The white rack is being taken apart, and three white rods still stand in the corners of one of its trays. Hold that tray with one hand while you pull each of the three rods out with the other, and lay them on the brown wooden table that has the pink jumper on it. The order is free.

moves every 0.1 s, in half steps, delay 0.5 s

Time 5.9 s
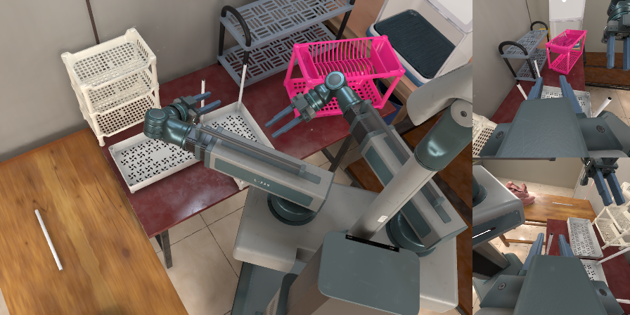C559 R545784444424551459450495586030e604753448 L501774468564535568573500431034e485753416

R502548500e500546500 L502548498e500546500
R502550500e500546500 L502548498e500546500
R502550498e500546500 L502548500e502546500
R502550498e500546500 L502548498e502546500
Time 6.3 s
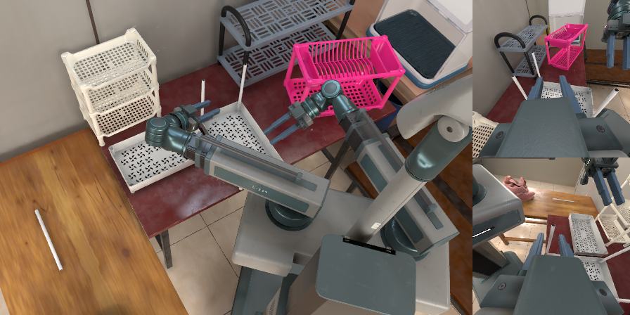C559 R545792444424551459450495586030e604761448 L501783468564536568573500431034e485761416

R502550498e500546500 L502550498e502546500
R502550500e500546500 L502550498e502546500
R502550500e500546500 L502550500e502546500
R502550500e500546500 L502548500e500546500
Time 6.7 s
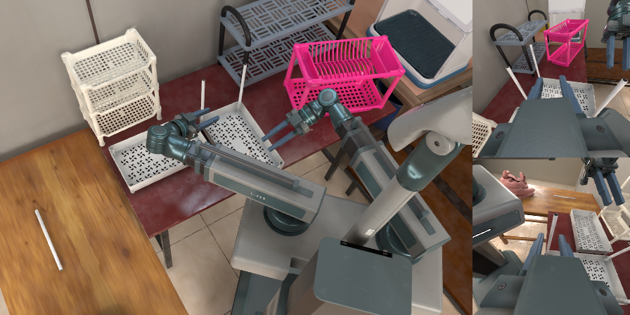C559 R545804444424550459450495586030e604773448 L501794468564536568573500431034e485773416

R502548498e500546500 L502548498e500546500
R502550498e500546500 L502550498e500546500
R502548498e500546500 L502548498e500546500
R502548500e500546500 L502546500e500546500
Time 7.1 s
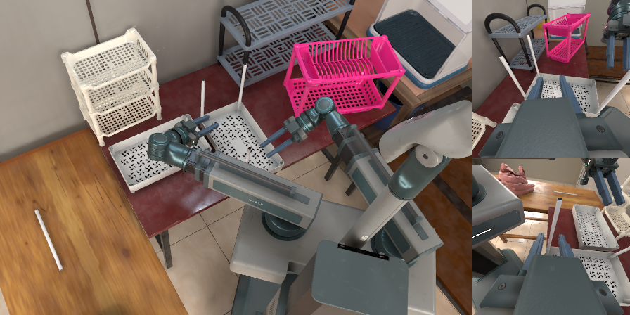C559 R545812444424550459450495586030e604781448 L501803468564536568573500431034e485781416

R502548500e500546500 L502546500e500546500
R502550498e500546500 L502548500e500546500
R502550498e498546500 L502550498e502546500
R502550498e498546500 L500550498e500546500
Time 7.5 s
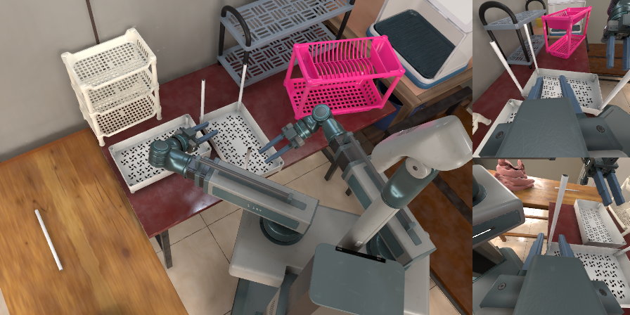C559 R545824444424551459450495586030e604793448 L501814468564536568573500431034e485793416

R502548500e500546502 L500548498e500546500
R502544500e500546502 L502542498e500546498
R502536500e502544502 L502534498e500544498
R502526498e502534502 L502526500e500534498
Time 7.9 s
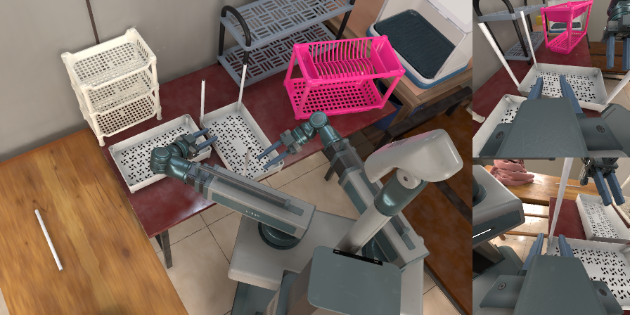C559 R545833444424550459450495586030e604803448 L501824468564535568573500431034e485803416

R502516498e500520500 L502516500e500520500
L502506500
hold
hold
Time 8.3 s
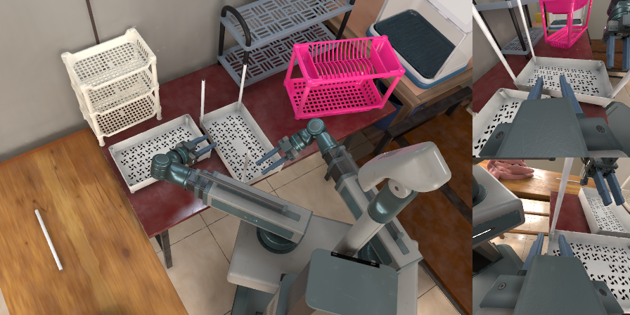C559 R545843444424550459450495586030e604813448 L501834468565535568573500431034e484813416

hold
R496514494504500492500
R490530490508500486500
R488538488510502482500
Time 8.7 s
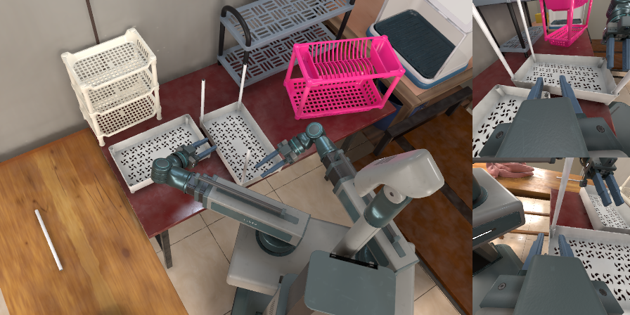C559 R545846444423549458450495586030e605816448 L501837468565534568573500431034e484816416

R488538490510502482500
R488538494512502480500
R488536494512500480500
R492528496510502482500
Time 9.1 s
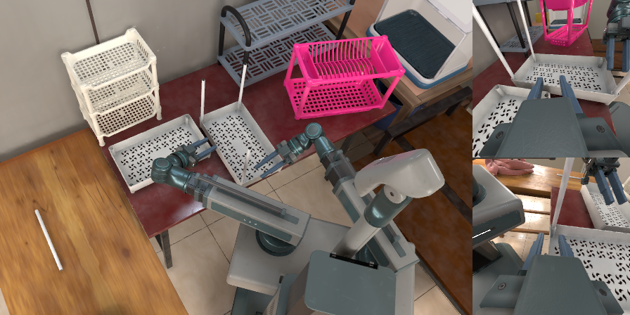C559 R544849443426554460449495586030e603815446 L501837468565534568573500431034e484815416

R494522496508502486500
hold
R500502498
hold
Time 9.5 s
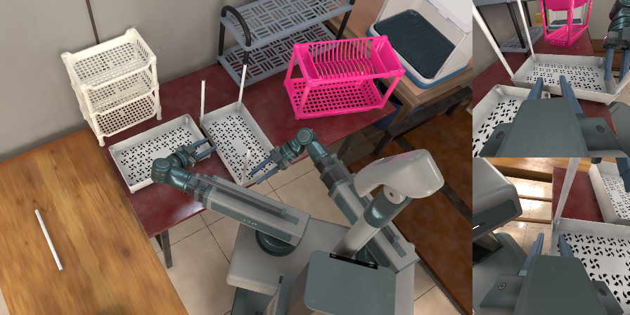C559 R542857442433565465450495586030e598816443 L501837468565534568573500431034e484816416

R502498500500500500470
hold
hold
hold
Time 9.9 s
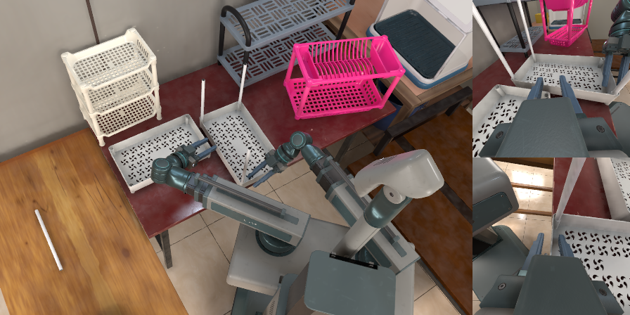C559 R541861441438571468450495586030e594816441 L501837468565534568573500431034e484816416

hold
hold
hold
hold
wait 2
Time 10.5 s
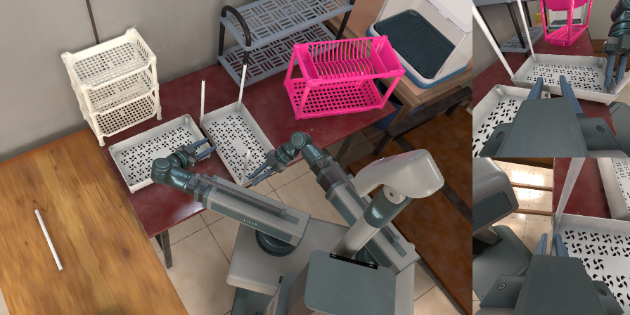C559 R541861441438571468450495586003e594816441 L501837468565534568573500431034e484816416

R488498522
R474498548
R464498564
R464498566
R464498566
R464498566
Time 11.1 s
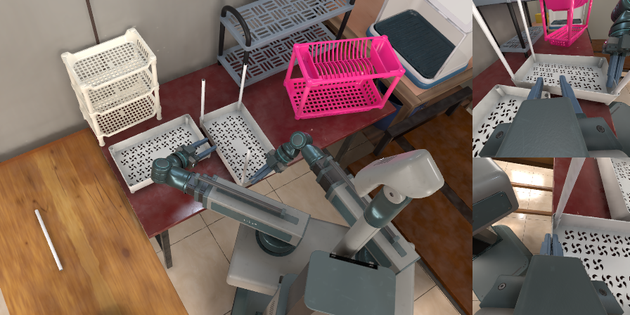C559 R541861441438571468450494586002e594816441 L501837468565534568573500431034e484816416

R464498566
R466498566
R466498566
R466498564
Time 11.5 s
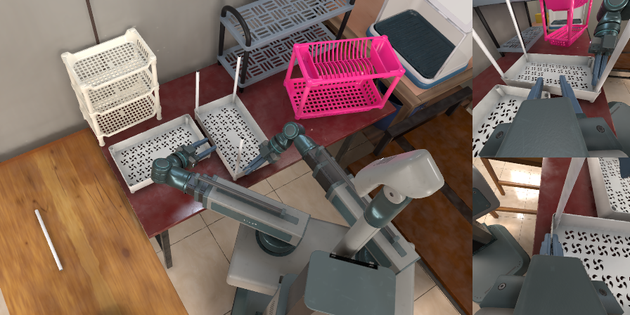C559 R533861454438571468450495586003e585816456 L501837468565534568573500431034e484816416

R470498556
R476496542
R488496524
hold
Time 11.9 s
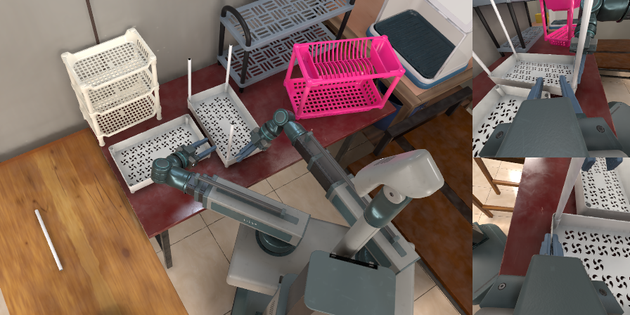C559 R526861467438571468450495586003e579816466 L501837468565534568573500431034e484816416

hold
hold
hold
hold
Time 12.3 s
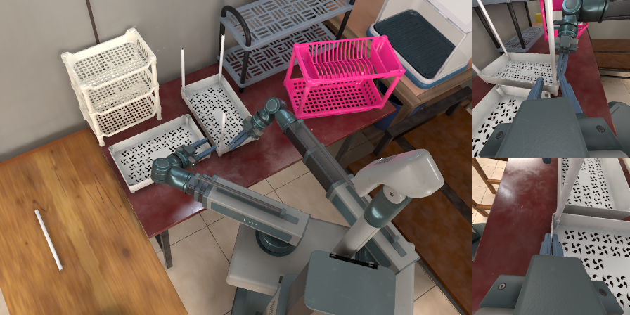C559 R519861478438571468450495586003e572816478 L501837468565534568573500431034e484816416

R500496496
hold
hold
hold
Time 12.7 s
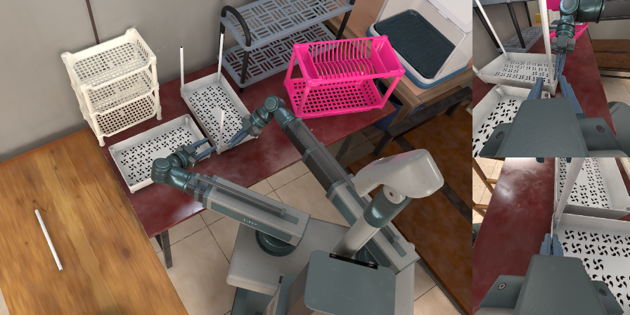C559 R518861479438571468450495586002e572816479 L501837468565534568573500431034e484816416

L514496512
L528496526
L536496534
L534496534
L532496532
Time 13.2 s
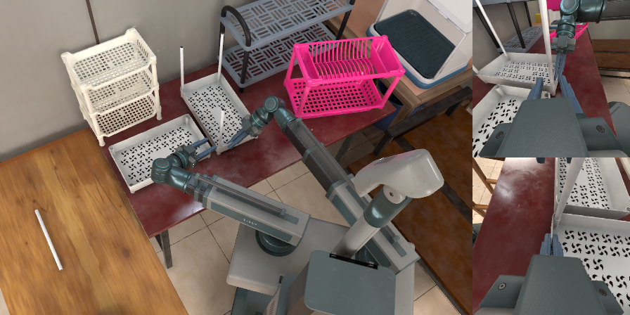C559 R518861479437571469450494587002e572816478 L501837468565534568573500431034e484816416

L530496526
L518496516
hold
hold
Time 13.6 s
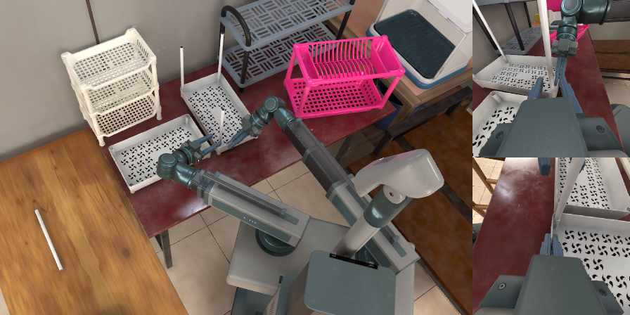C559 R518861479437571469450494586002e572816478 L507837475565534568573500431034e489816420

L502496498500500502466
hold
hold
L500498498
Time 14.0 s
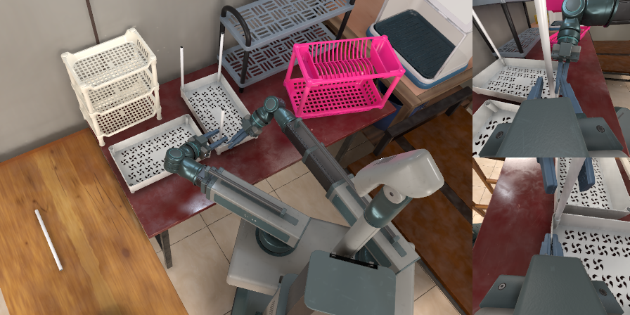C559 R518861479437571469450494586002e572816478 L511837479565534568573500431034e493816423

hold
hold
hold
hold
hold
